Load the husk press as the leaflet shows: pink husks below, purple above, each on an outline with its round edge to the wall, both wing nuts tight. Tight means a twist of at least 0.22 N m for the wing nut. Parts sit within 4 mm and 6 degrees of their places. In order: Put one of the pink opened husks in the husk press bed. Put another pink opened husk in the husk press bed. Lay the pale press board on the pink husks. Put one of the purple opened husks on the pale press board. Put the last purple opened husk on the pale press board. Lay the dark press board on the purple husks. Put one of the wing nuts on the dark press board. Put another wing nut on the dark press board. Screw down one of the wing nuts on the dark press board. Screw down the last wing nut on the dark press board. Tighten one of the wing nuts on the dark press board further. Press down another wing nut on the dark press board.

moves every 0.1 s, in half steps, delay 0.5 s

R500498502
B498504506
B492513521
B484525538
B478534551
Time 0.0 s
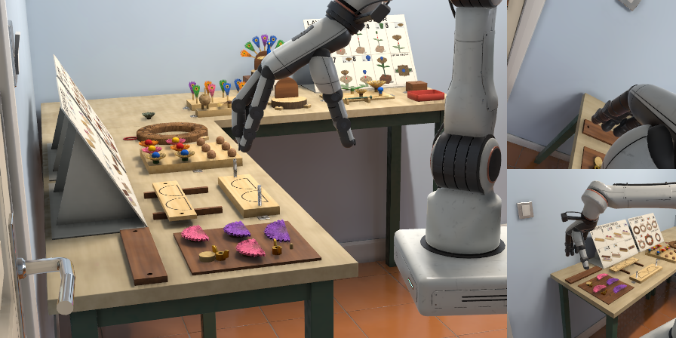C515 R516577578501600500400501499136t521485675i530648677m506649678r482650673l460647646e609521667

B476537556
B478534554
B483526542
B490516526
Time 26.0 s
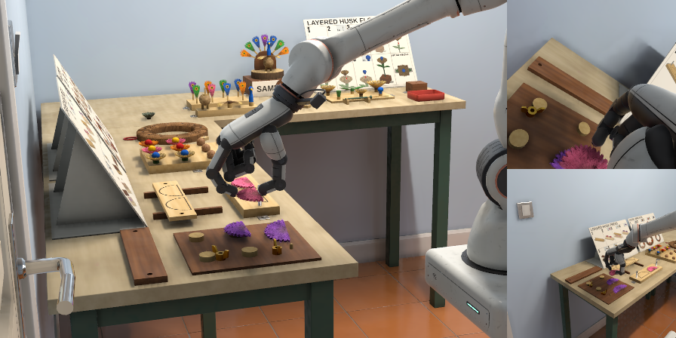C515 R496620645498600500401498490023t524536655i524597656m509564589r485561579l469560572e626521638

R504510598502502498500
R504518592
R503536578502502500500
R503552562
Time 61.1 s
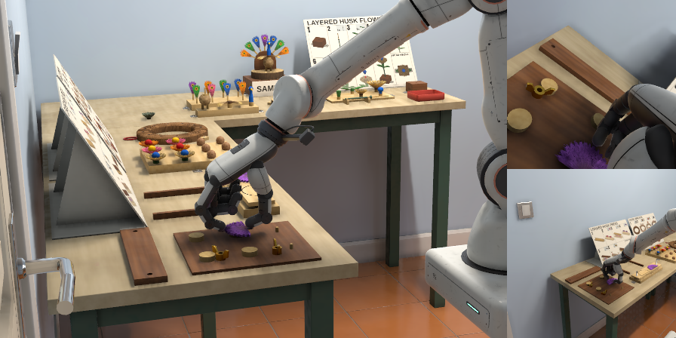C515 R489638644498600500402498479020t524537655i524597657m509561605r486557594l470556584e610522641

Rm500500495r500500496l501501496
Rt500505499r500500496
Rm500500496r500501496l500501497
R500494502m500500496r500501496l500500497
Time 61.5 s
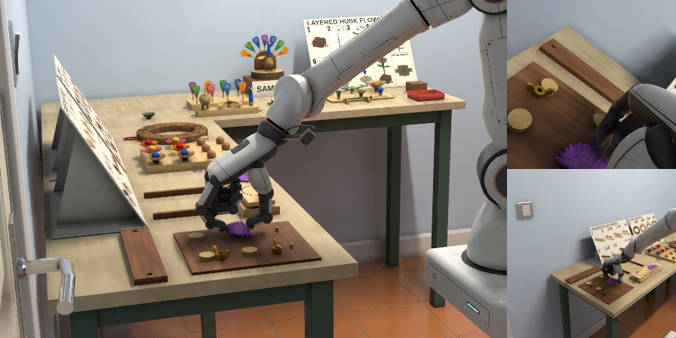C515 R489638644498600500402498479021t524536655i524596657m509562603r486557591l470556583e610522641

R502472506
R504448514m500500496r499501496l500501497
R505428532
R509422552m500501497r499501497l500501498
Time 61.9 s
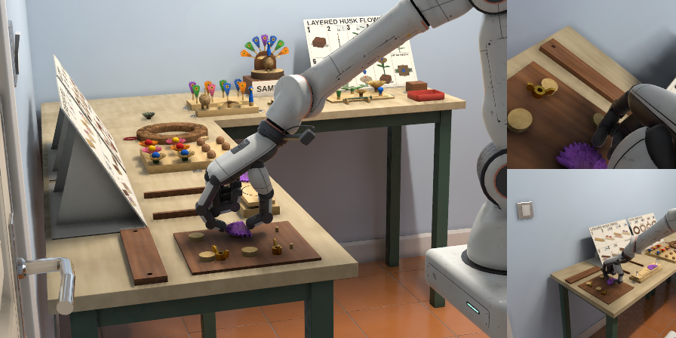C515 R489638644498600500402498479021t524536655i524596656m509562597r486557586l470557578e610522641

R513444576500498498500m500502498r500502498l500501498
R516472594
R516492604
R516498604500498498500
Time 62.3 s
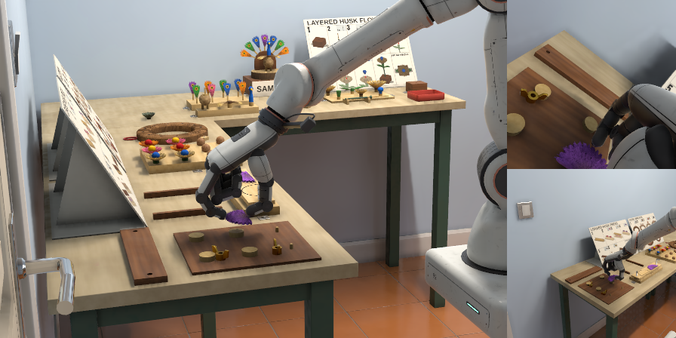C515 R490630646498600500402498479021t524536655i524596656m509562592r486558582l469558574e613521640

R516504606
R516508604
R516522594
R515538580
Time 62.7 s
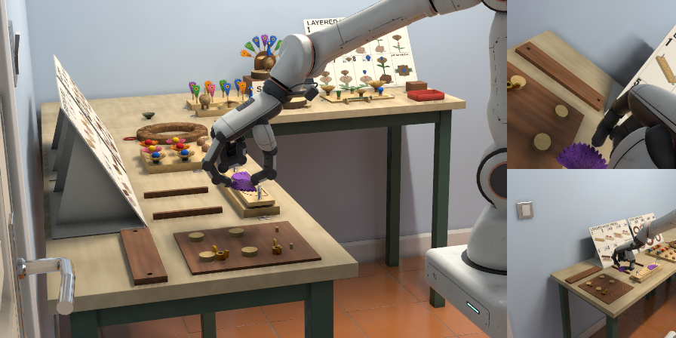C515 R493620664498600500403498478022t524536655i524596656m509564589r486560579l469560572e616521641

R509540556
R505528530502498500500
R502512510
R502504502
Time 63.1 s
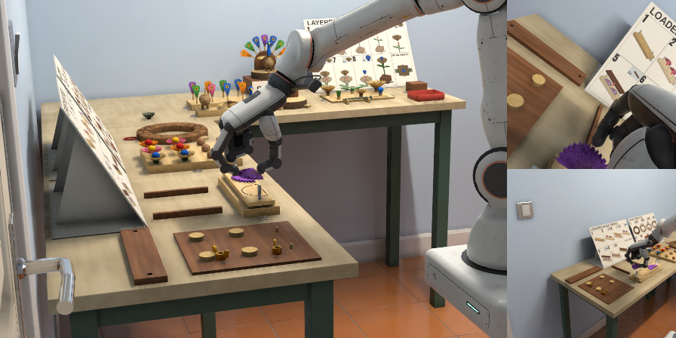C515 R496621686498600499403498477022t524536655i524596656m509564589r486560579l469560572e610522646

hold
hold
hold
hold
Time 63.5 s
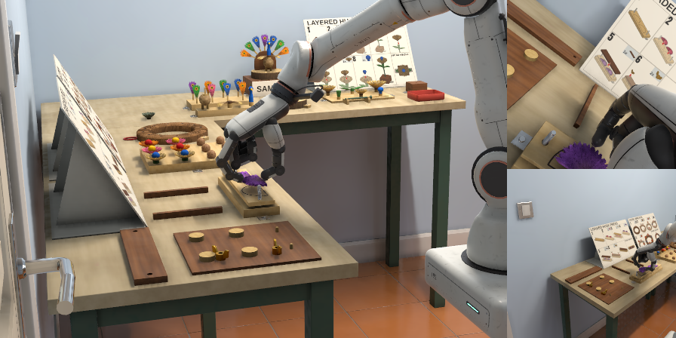C515 R498628697498600499403498476022t524536655i524596656m509564589r486560579l469560572e604524652

R500508500500504500500
R500518500500506500500
R500520500
R502516500t501504499i500497499r500501500
Rt500501500i500499500
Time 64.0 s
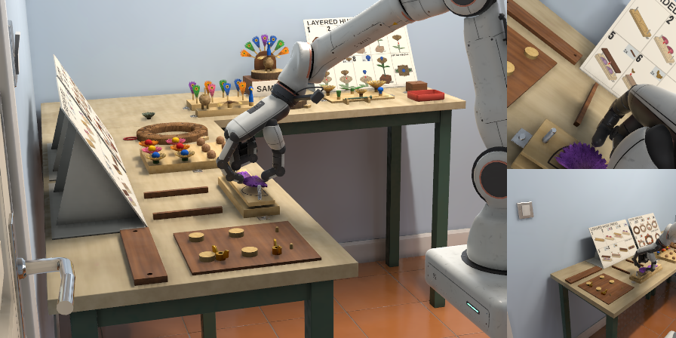C515 R498629697498600500403498476022t524536655i524596656m509564589r486560579l469560572e604524652

Rt500499500i500501500r500499500
R500498498t500498500r500499500
Rt500497500i500503500
Rt500497500i500504500m500499506r500499502l500499502
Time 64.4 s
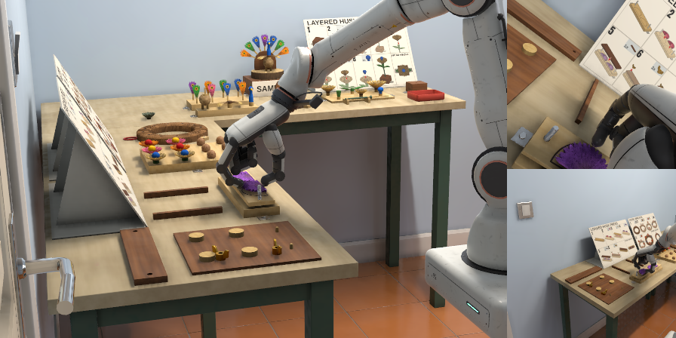C515 R497632697498600500402498478022t524536655i524596656m509564589r486560579l469560572e604524653

Rm500499508r500498509l501497508
Rm500500508r499500507l501498505
Rm500500508r500499504l501498508
Rm500499507r500500503l501499506
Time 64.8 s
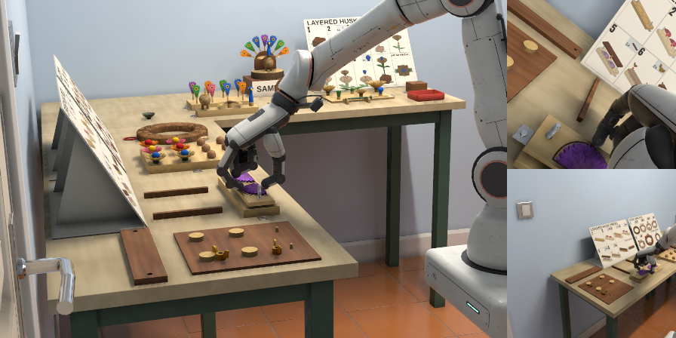C515 R498633697498600500402498478023t524536655i524597656m509564589r486560580l469560572e603524653

Rm500499505l501498504
Rm500500503r500500503l500500502
Rr500500503l500500501
R500494500r500500503
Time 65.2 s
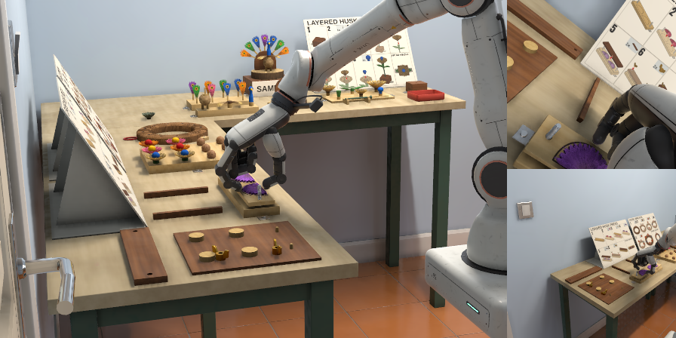C515 R498633697498600500402498478027t524533655i524600656m509563597r486558587l469557578e603524653

R498474494
R492452484498500500500r500499502
R481440464494500498500
R469444441492500496500t499499501i499502501
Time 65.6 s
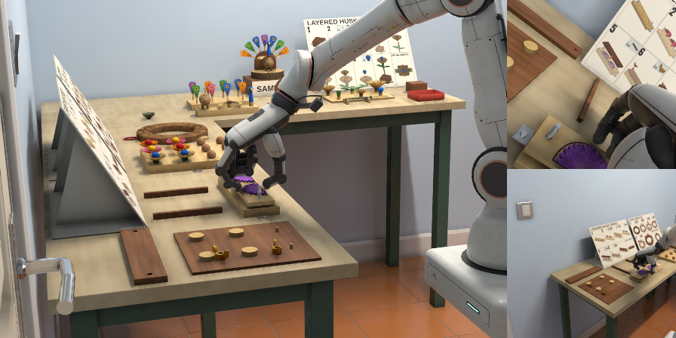C515 R498633697498600500402498478027t524532655i524600656m509562605r486558591l469555584e603524653

R465464421494500496500t498496507i498505507
R466486409494500498500
R466498405492500500500t498498504i499502504
R466498403492498500500t499500500
